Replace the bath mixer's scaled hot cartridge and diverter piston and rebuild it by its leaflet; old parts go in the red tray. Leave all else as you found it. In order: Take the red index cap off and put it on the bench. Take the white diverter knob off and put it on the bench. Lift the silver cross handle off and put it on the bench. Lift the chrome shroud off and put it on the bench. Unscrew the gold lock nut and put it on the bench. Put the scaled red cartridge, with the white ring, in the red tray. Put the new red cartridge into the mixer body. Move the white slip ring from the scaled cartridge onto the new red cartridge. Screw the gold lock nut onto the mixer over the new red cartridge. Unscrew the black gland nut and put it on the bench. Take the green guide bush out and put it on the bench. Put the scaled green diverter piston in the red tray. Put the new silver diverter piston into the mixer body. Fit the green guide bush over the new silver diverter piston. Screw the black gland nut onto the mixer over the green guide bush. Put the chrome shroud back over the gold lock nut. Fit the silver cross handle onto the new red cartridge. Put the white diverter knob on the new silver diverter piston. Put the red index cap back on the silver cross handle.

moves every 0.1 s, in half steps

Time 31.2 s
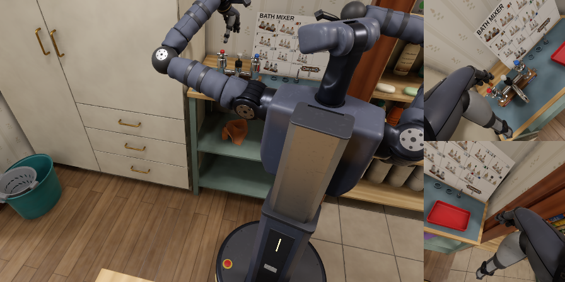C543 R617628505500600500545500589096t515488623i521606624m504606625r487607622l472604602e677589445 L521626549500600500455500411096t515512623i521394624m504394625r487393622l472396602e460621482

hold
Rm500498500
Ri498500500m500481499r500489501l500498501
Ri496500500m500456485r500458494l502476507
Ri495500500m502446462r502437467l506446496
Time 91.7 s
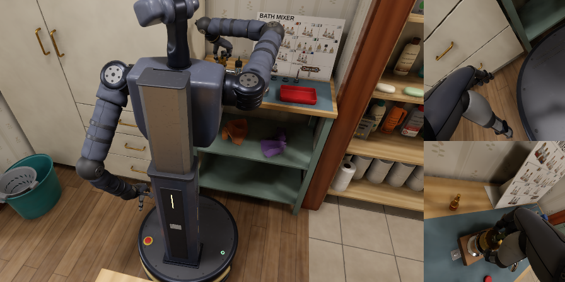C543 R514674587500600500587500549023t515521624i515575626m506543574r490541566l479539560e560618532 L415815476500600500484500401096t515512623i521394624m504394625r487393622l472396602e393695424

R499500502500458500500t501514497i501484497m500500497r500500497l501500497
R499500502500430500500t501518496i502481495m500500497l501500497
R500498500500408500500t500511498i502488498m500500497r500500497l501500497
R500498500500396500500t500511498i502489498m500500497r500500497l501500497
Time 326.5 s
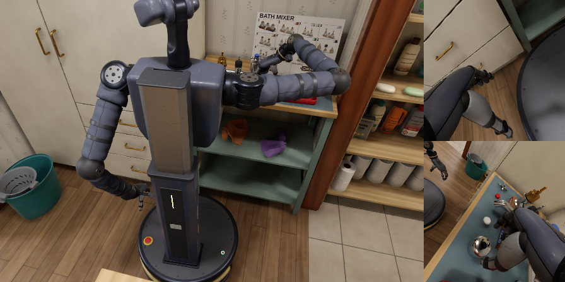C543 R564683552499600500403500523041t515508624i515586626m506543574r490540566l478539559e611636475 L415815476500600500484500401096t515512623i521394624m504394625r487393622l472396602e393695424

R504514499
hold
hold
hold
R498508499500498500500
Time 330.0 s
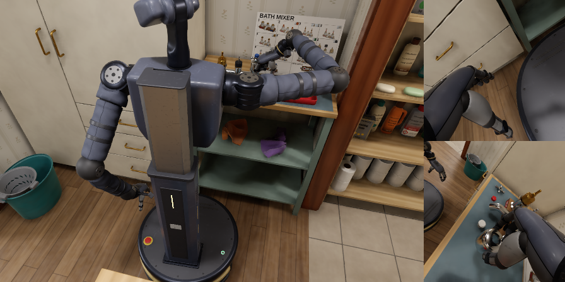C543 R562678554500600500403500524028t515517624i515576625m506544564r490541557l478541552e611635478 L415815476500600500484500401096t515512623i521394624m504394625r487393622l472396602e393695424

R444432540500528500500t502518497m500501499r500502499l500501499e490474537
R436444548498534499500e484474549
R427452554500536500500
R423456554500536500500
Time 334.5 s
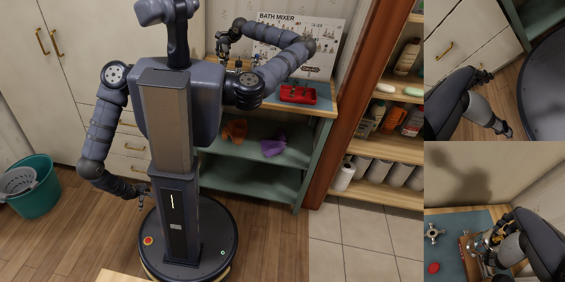C543 R515673587499600499448501585035t514512625i515580625m506546561r490543556l478542551e589624515 L415815476500600500484500401096t515512623i521394624m504394625r487393622l472396602e393695424

Ri500507500m500499505r500496504l501498505
Rm500499507r500499505l500499504
Rt501499500m500499512r500499503l501498504
Rm500500509r500501504l501499504
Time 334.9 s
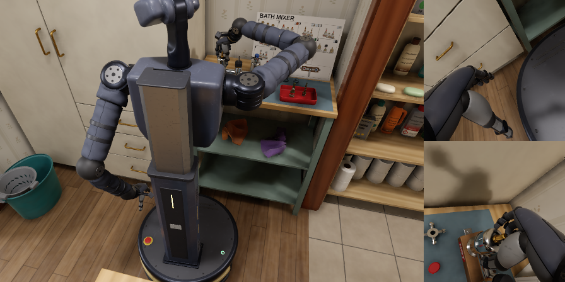C543 R515673587500600499448501585042t515507625i515586625m506544572r490541561l478539556e589624515 L415815476500600500484500401096t515512623i521394624m504394625r487393622l472396602e393695424

R496494499m500501508l501499504
R498482499m500501507r500501503
R498460499r500500502e496476499
R498434499m500500504e495464496
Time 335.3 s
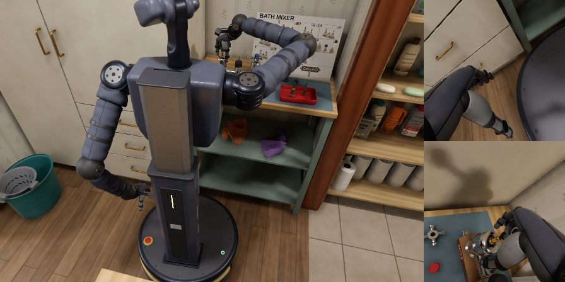C543 R514668587500600499447501585043t515507625i515586625m506545580r490541565l479539559e589622515 L415815476500600500484500401096t515512623i521394624m504394625r487393622l472396602e393694424

R497428497t500507500i501492500m500499496r500499502
R496442494t500510500i501488500m500499494
R487472489t500510500i500488500
R475512481t500509500i500495500m500500498
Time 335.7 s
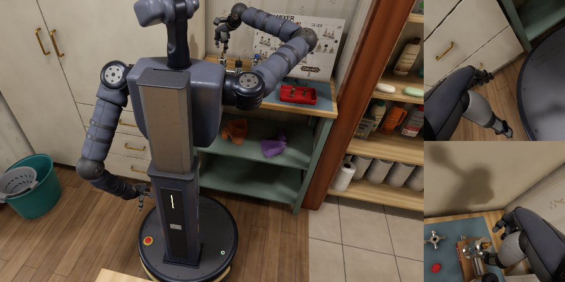C543 R513658586500600499447501585028t515516625i515575626m506544575r490540566l479539559e587616514 L415815476500600500484500401096t515512623i521394624m504394625r487393622l472396602e393695424

R460546468t500500499i500497499m500500499
R449568458t500509498i501487497m500500498r500500498l500501499
R442576453t500502500i500497500m500500499r499500500l500500501e488518517
R440578453502500501500t501512498i501491498m500500498r500500498l500500499e485520520
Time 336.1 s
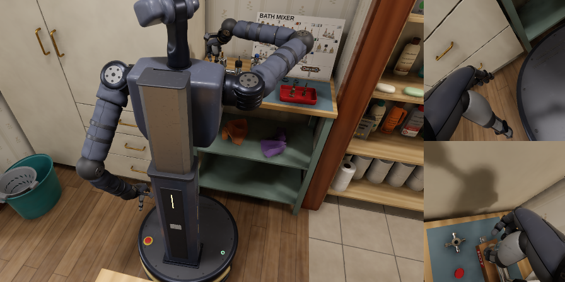C543 R501673576500600499448501585017t515523624i516567624m506543573r490540565l479539559e586620517 L415815476500600500484500401096t515512623i521394624m504394625r487393622l472396602e393695424

R447580457t500498501i499506502m500500501r500500501l500500501e482528523
R457584465i499506501e482534523
R474574477500498500500
R487554489
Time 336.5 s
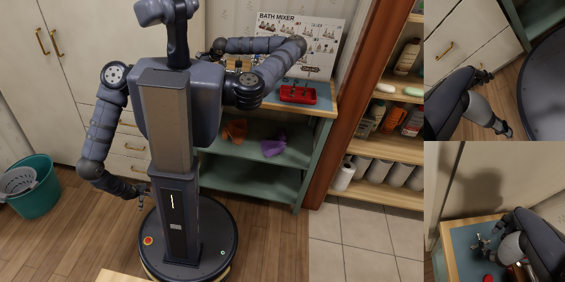C543 R493689569500600500447500585020t515522625i515572625m506543574r490540566l478539560e582626521 L415815476500600500484500401096t515512623i521394624m504394625r487393622l472396602e393695424

R495530496
R499512497
hold
hold
hold
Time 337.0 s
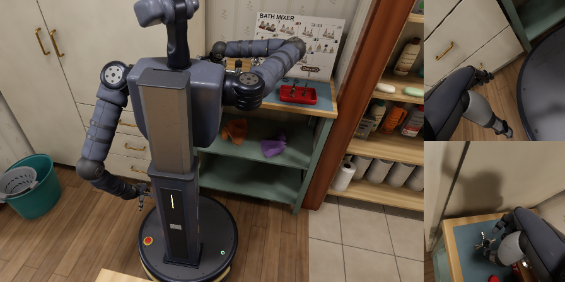C543 R493692569500600500447500585021t515522625i515572625m506543574r490540566l478539560e582629522 L415815476500600500484500401096t515512623i521394624m504394625r487393622l472396602e393695424

R501512503500502500500
R503526503
R502532501
R500526500
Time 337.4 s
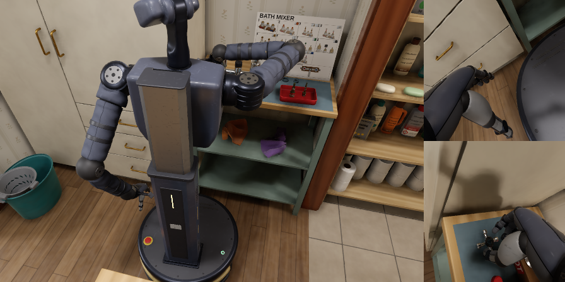C543 R493696569500600500448500585021t515522625i515572625m506543574r490540566l478539560e582632522 L415815476500600500484500401096t515512623i521394624m504394625r487393622l472396602e393695424

R500516500
hold
hold
Rt500506500i500496500
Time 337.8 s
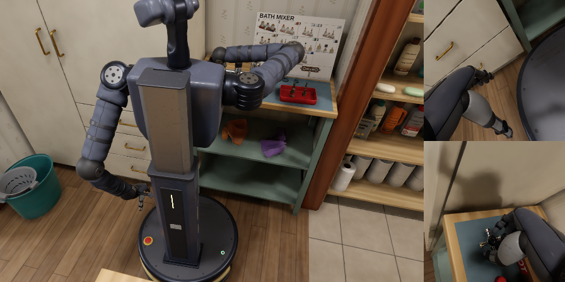C543 R493698569500600500447500585020t515522625i515572625m506543574r490540566l478539560e581633522 L415815476500600500484500401096t515512623i521394624m504394625r487393622l472396602e393695424

Rt500507500i500495500
Rt500506500
Rt500505500i500495500
Rt500505500i500495500
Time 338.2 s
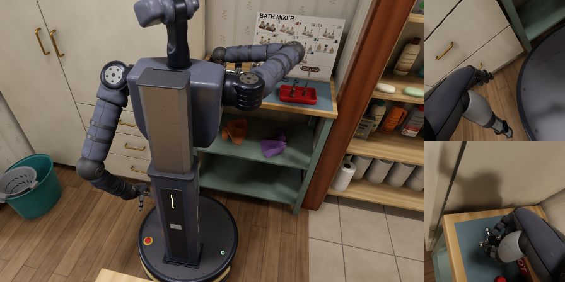C543 R493698569500600500448500585010t515529625i515566625m506543574r490540566l478539560e581633522 L415815476500600500484500401096t515512623i521394624m504394625r487393622l472396602e393695424

Rt500505500i500495500
Rt500501499i500499499
Rt500507498i501494498m500500499r500500499l500500499
Rt501512496i502489497m500500497r500500497l501500497
Rt501515495i502486496
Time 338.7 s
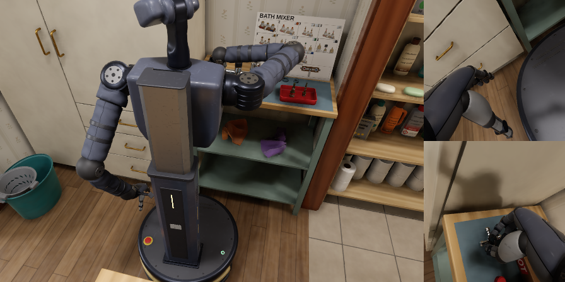C543 R493698569500600500448500585007t515531624i516564625m506544573r490541565l479539558e581633522 L415815476500600500484500401096t515512623i521394624m504394625r487393622l472396602e393695424

Rm500500497r500500497l501501497
Rt501513496m500500497r500500497
Rm500500497r500500497l500500498
Rm500500497r500500497l500500498
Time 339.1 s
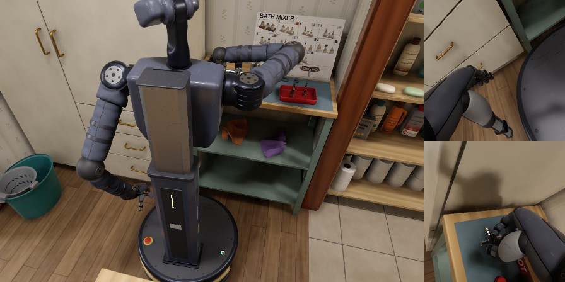C543 R493698569500600500448500585007t515532624i516564625m506544569r490540561l479540555e581633522 L415815476500600500484500401096t515512623i521394624m504394625r487393622l472396602e393695424

hold
R500496500m500500497r500501497l500501498
R500486500
R500470500m500500497r500501498l500501498
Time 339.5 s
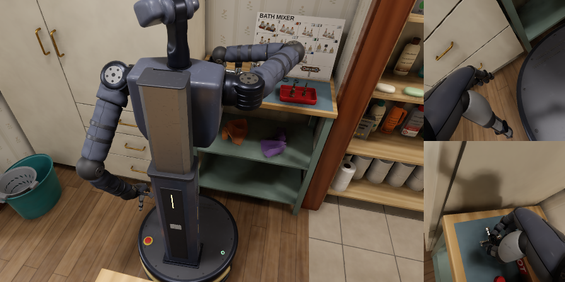C543 R493697569500600500448500585007t515532624i516564625m506544566r490541558l479540553e582632522 L415815476500600500484500401096t515512623i521394624m504394625r487393622l472396602e393695424

R500442500e504464495
R502416501m500501498r499501499l500501499e503444491
R509400505
R517398512
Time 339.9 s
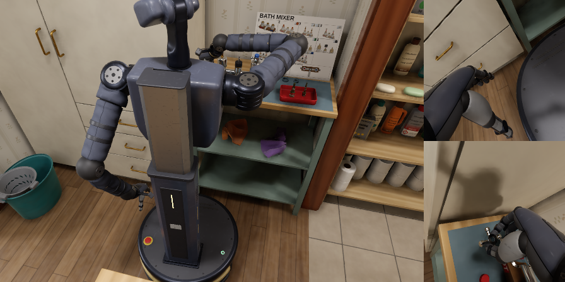C543 R494684570500600500447500585007t515532624i516564625m506544563r490542557l478542551e583623520 L415815476500600500484500401096t515512623i521394624m504394625r487393622l472396602e393695424

R534402526
R549412537497502501500
R562424548497502503500
R566436554499502504500e515486482
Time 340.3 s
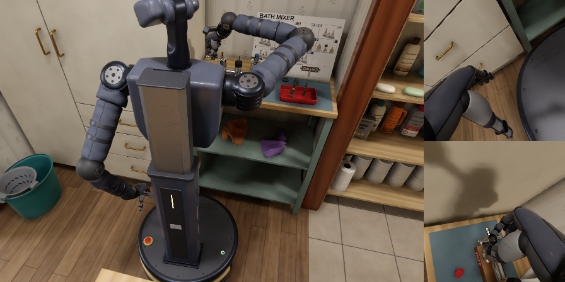C543 R504661577499600499448500586007t515532624i516564625m506545563r490542557l478542551e586616515 L415815476500600500484500401096t515512623i521394624m504394625r487393622l472396602e393695424

R561452550499502502500e511490487
R550468540499502502500e507496492
R532492523
R517510512
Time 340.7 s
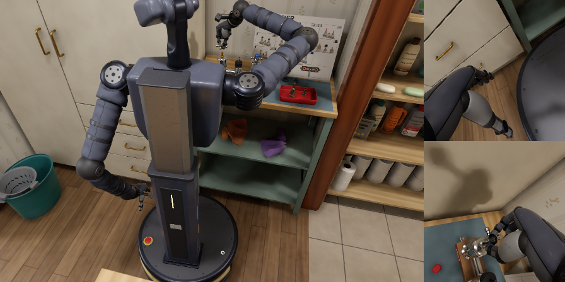C543 R514655586497600498449500586007t515532624i516564625m506545563r490542557l478542551e588616513 L415815476500600500484500401096t515512623i521394624m504394625r487393622l472396602e393695424

R507514504
hold
hold
hold
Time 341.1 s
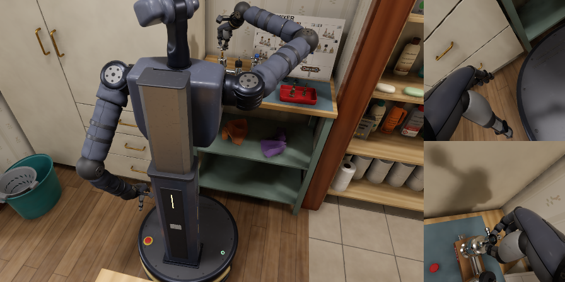C543 R515656587497600498449500586007t515532624i516564625m506545563r490542557l478542551e588617513 L415815476500600500484500401096t515512623i521394624m504394625r487393622l472396602e393695424

R498508499
R496518499501500498500
R498526499
R500530500
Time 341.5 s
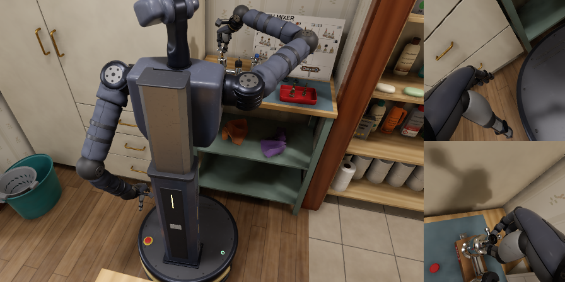C543 R515661587498600499449500586007t515532624i516564625m506545563r490542557l478542551e588618514 L415815476500600500484500401096t515512623i521394624m504394625r487393622l472396602e393695424

R500530500
R500524500
R500512500
hold
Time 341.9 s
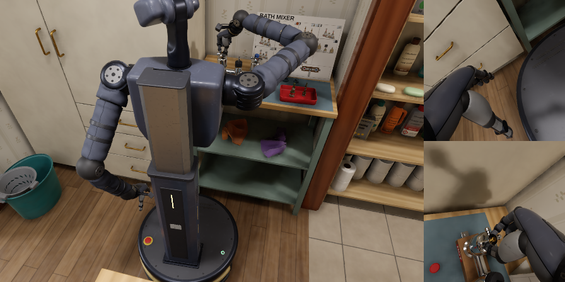C543 R515665587498600499449500586007t515532624i516564625m506545563r490542557l478542551e589620514 L415815476500600500484500401096t515512623i521394624m504394625r487393622l472396602e393695424

R498500499
hold
hold
Rt503513496r500501499
Rt502507498i501493498
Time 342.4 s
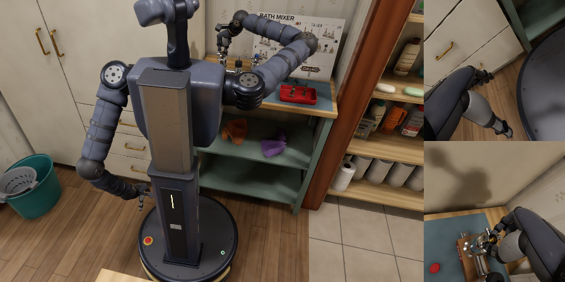C543 R515665587498600499449500586007t515532624i516564625m506545563r490542557l478542551e589620514 L415815476500600500484500401096t515512623i521394624m504394625r487393622l472396602e393695424

Rt499500500i500499500r500499500
Rt499499500i500502500r500499501
Rt500498500i500503500
Rt500497500i500504500
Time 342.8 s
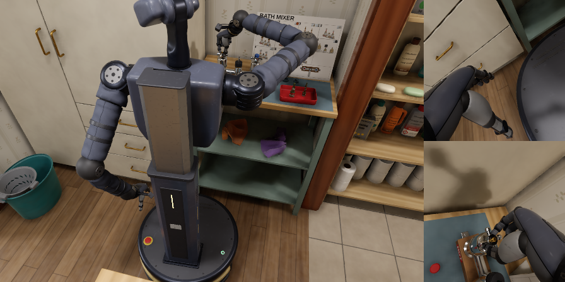C543 R515665587498600499449500586011t515530624i516566625m506545563r490542557l478542551e589620514 L415815476500600500484500401096t515512623i521394624m504394625r487393622l472396602e393695424

Rt500492500i500506500m500499503r500500502l500499501
Rt500493500i500504500m500500506r500500504l501498505
Rm500500506r500499503l500499503
Rm500500506r500497504l501498503
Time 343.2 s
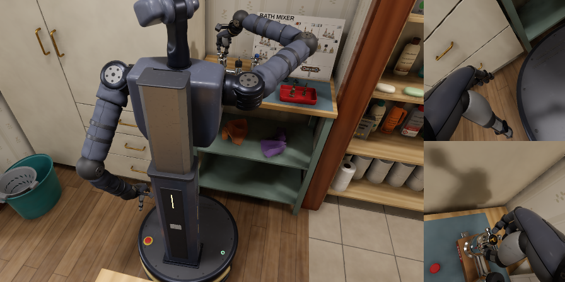C543 R514665587498600499449500586020t515522624i515571625m506544568r490541560l478540555e589620514 L415815476500600500484500401096t515512623i521394624m504394625r487393622l472396602e393695424

Rm500499505r500498504l501498503
R500494500m500499504
R500484500m500500502
R501470498r500501502l500500501
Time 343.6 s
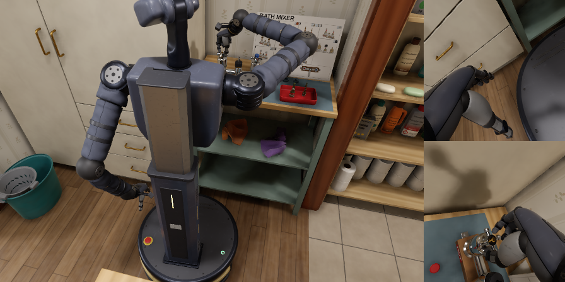C543 R515663587498600499449500586020t515522624i516572625m506543573r490539564l479538558e589620514 L415815476500600500484500401096t515512623i521394624m504394625r487393622l472396602e393695424

R503456497
R510462489500502500500t500499500i499501500m500500501l500501501
R520486477500508500500l500501501e519488475
R536512461501514498500e532496460
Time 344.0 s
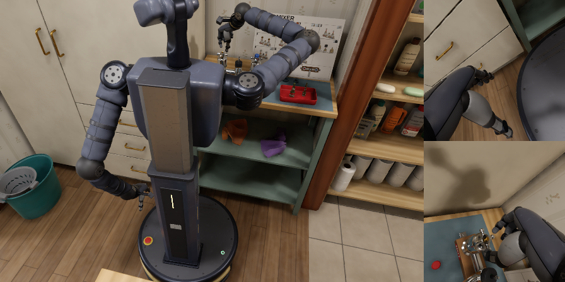C543 R517657584498600499451500587021t515522624i515572625m506543574r490540566l479539559e590617511 L415815476500600500484500401096t515512623i521394624m504394625r487393622l472396602e393695424

R552530446501518498500e544506445
R559540437501522498500
R560542434500522500500
R560544434498522499500
